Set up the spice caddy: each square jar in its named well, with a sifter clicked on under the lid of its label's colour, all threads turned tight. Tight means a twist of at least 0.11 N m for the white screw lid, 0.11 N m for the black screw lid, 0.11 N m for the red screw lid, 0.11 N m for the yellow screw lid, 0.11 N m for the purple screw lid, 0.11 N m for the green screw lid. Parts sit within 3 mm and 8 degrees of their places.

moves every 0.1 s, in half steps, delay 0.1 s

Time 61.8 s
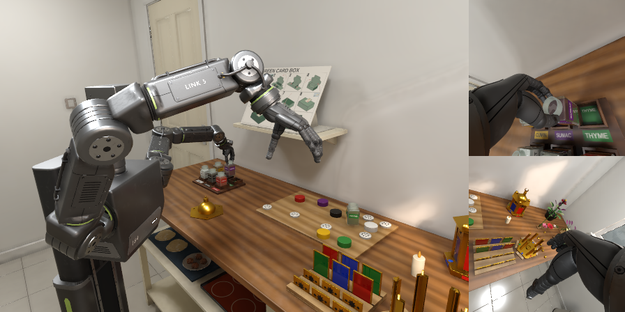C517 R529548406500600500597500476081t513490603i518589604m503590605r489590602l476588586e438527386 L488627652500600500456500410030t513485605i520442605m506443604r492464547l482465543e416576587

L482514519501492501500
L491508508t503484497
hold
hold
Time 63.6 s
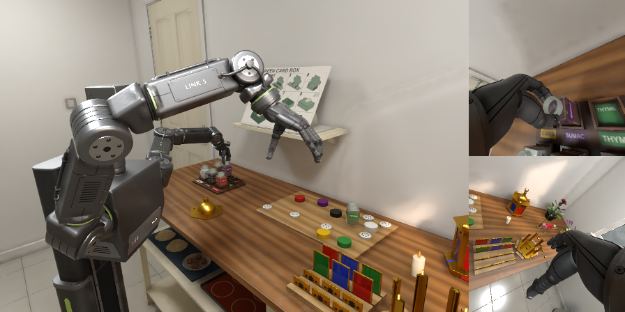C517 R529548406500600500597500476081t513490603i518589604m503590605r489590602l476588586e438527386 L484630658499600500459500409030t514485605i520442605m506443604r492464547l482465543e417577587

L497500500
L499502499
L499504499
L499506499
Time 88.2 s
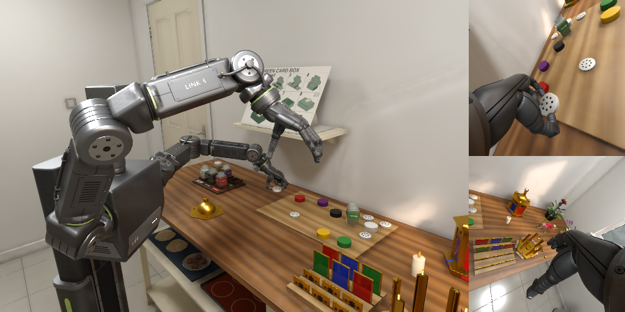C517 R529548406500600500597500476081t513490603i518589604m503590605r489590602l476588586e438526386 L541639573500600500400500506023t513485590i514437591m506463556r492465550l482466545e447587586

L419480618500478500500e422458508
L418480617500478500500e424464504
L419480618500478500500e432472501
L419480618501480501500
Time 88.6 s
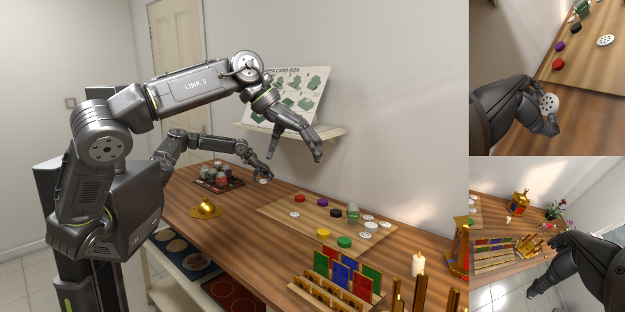C517 R529548406500600500597500476081t513490603i518589604m503590605r489590602l476588586e438527386 L528636593500600500400500493023t513485590i514437591m506463556r492465550l482466545e433579588

L419480618501480501500
L419480618501478501500
L419480618500478500500
L419480618501478499500
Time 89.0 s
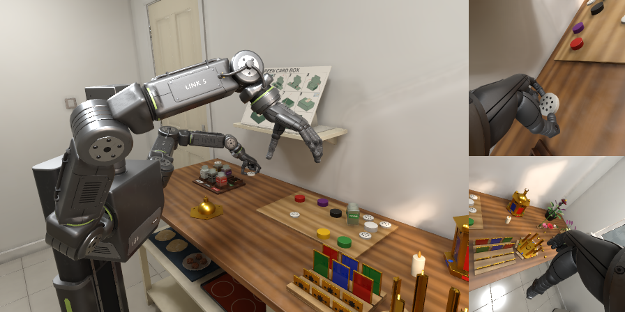C517 R529548406500600500597500476081t513490603i518589604m503590605r489590602l476588586e438527386 L515633613500600500402500481023t513485590i514437591m506463556r492465550l482466545e423576587

L418482617500478500500
L418484617501478501500
L417486619501478501500
L419492618501478501500
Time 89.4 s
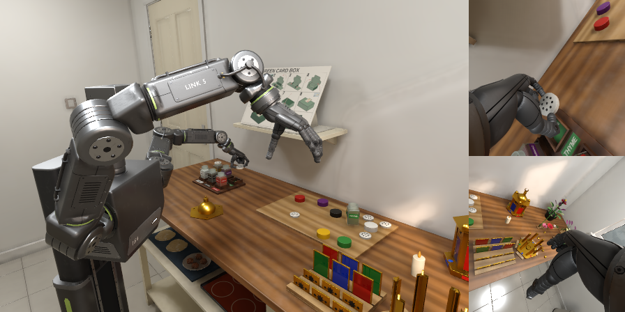C517 R529548406500600500597500476081t513490603i518589604m503590605r489590602l476588586e438527386 L501631632500600499405500469023t513485590i514437591m506463556r492465550l482466545e417577587

L422496612501478499500
L429504600501482499500
L441510580503484500500
L460514557
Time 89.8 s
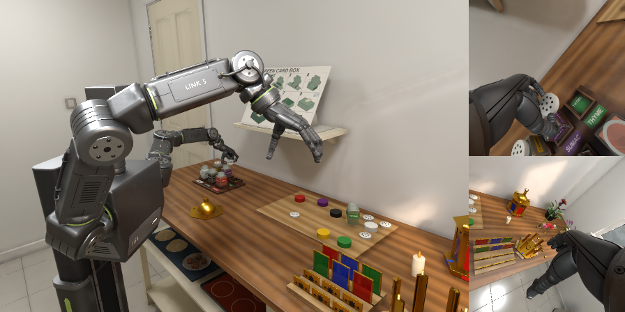C517 R529548406500600500597500476081t513490603i518589604m503590605r489590602l476588586e438527386 L489630651501600499409500458023t513485590i514437591m506463556r492465550l482466545e417580588

L478518532501494501500
L488516517
hold
hold
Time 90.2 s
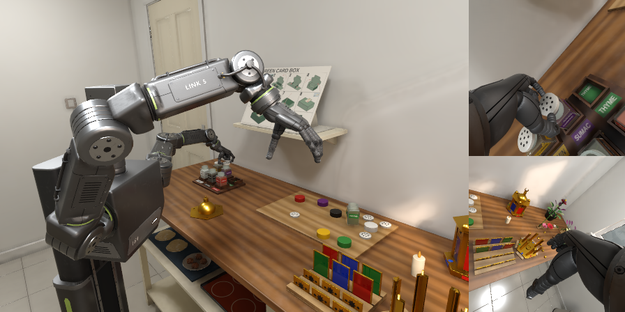C517 R529548406500600500597500476081t513490603i518589604m503590605r489590602l476588586e438527386 L485633657500600500411500455023t513485590i514437591m506463556r492465550l482466545e420583588

hold
hold
L493500498
L492502500
L492504500
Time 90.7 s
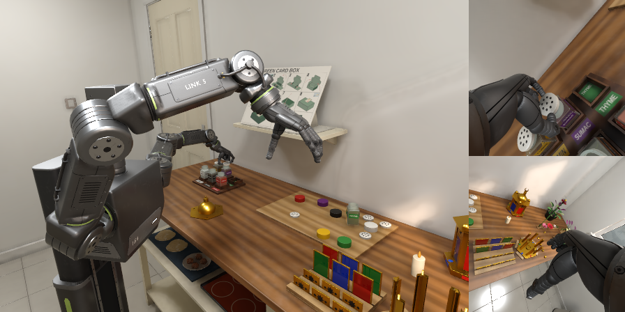C517 R529548406500600500597500476081t513490603i518589604m503590605r489590602l476588586e438527386 L484634657500600500411500455023t513485590i514437591m506463556r492465550l482466545e420584588

L494504500
L496506498
L497508497
L497508497
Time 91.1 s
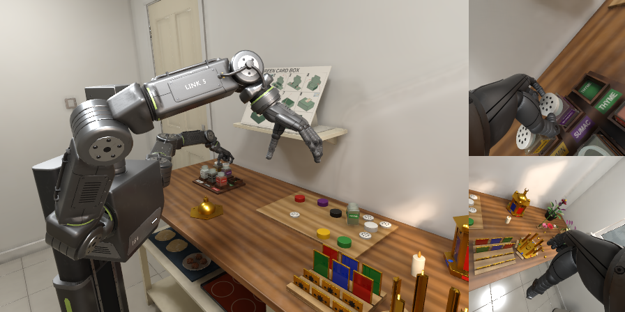C517 R529548406500600500597500476081t513490603i518589604m503590605r489590602l476588586e438527386 L484635657500600500411500455023t513485590i514437591m506463556r492465550l482466545e419584588

L497506497
L499506499
L499504499
hold
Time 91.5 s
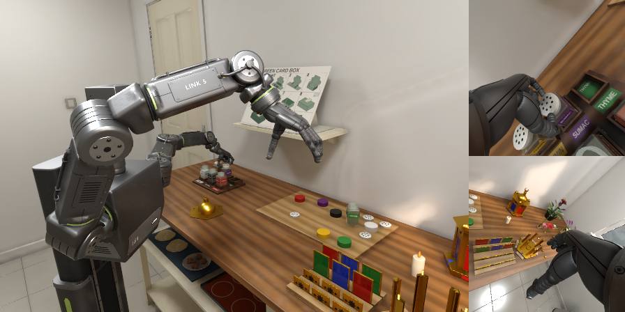C517 R529548406500600500597500476081t513490603i518589604m503590605r489590602l476588586e438527386 L484637657500600500411500455023t513485590i514437591m506463556r492465550l482466545e419585588

L496500498
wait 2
Lt500499500i500504499
hold
Li500502500
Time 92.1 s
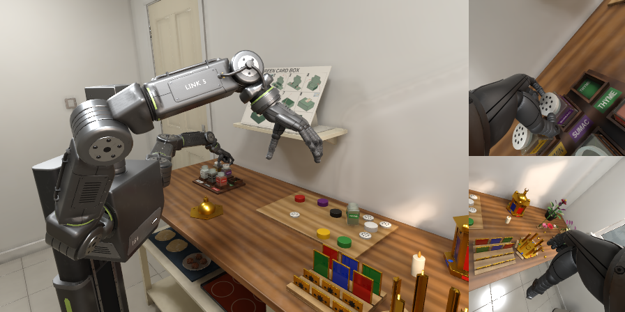C517 R529548406500600500597500476081t513490603i518589604m503590605r489590602l476588586e438527386 L484637657500600500411500455023t513485590i514437591m506463556r492465550l482466545e420585588

L499498499t500500499i501500500
L499496499t500501500i501499500
Lt499502500i500499500
Lt498502500i499498500
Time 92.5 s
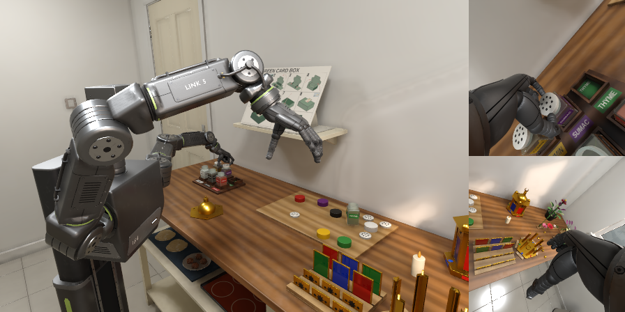C517 R529548406500600500597500476081t513490603i518589604m503590605r489590602l476588586e438527386 L484637657500600500411500455024t514486590i514436592m506463556r492465550l482466545e420585588

L497496497t498503500i499497500
L499490499t500503500
L501482499t501502500i500497500m500500503r500500502l500500501
L504480499m500500504
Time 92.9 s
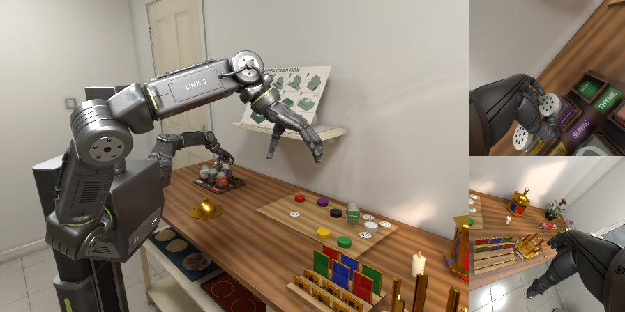C517 R529548406500600500597500476081t513490603i518589604m503590605r489590602l476588586e438527386 L484636657500600500411500455029t512489591i513433592m506463556r492465550l482466545e419585588

Lm500500504
Lm500500503r500500502l500500501
Li499500500l500500501
Ll500500501
Lm500500501r500500502l500500501
